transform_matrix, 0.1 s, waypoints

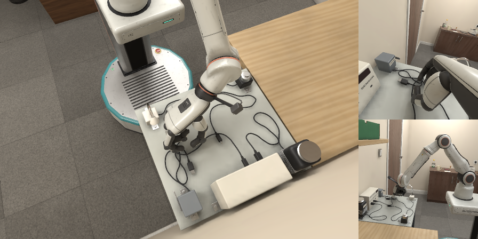R 669 -56 835, 41 -7 -91, -15 -99 0, 7, tips 25 46 155, 25 88 157, 9 62 106, -14 57 94, -30 56 85. Base. Camera 828 -164 1537, -34 17 -92, 45 89 0
matrix: 0.900 -0.154 0.407 0.669 -0.139 -0.988 -0.067 -0.056 0.413 0.003 -0.911 0.835; gripper: 0.007; thumb: 0.025 0.046 0.155; index: 0.025 0.088 0.157; middle: 0.009 0.062 0.106; ring: -0.014 0.057 0.094; little: -0.030 0.056 0.085
base: 0.000 0.000 0.000

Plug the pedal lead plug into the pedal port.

matrix: 0.898 -0.143 0.417 0.669 -0.130 -0.990 -0.060 -0.056 0.421 0.000 -0.907 0.835; gripper: 0.008; ring: -0.014 0.057 0.093; little: -0.030 0.056 0.084
